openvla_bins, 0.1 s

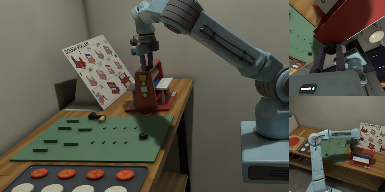R 21 -118 1393, 11 95 29, 65 -29 70, 29. Base. Camera 469, -11 -95 -29

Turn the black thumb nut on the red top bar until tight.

127 128 129 125 104 121 155 128 128 128
